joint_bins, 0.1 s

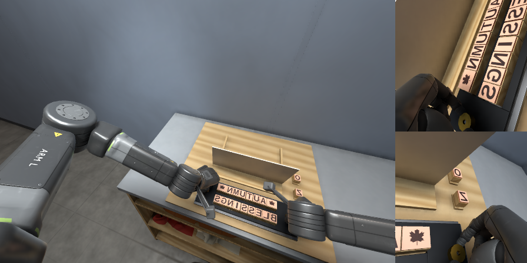R joints 60 60 -99 134 25 -99 128, 320 -280 904, 1 1 -100, 68 -73 0, 9, tips 14 30 124, 16 64 125, 7 44 66, -9 40 59, -21 40 54. L joints 87 23 -122 116 27 -55 71, 388 15 905, 15 15 -98, -68 73 1, 9, tips 15 -30 124, 15 -64 125, 7 -44 67, -10 -40 59, -21 -40 53. Torso joints 391. Base. Head 7 42. Camera 74 9 1489, 73 9 -67, 12 -99 0

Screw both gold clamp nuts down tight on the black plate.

122 118 142 117 147 110 157 0 128 127 128 128 129 128 128 128 127 128 128 128 128 129 127 142 126 111 120 139 172 98 0 128 128 128 128 128 128 128 128 128 128 128 128 128 128 128 128 128 128 128 128 128
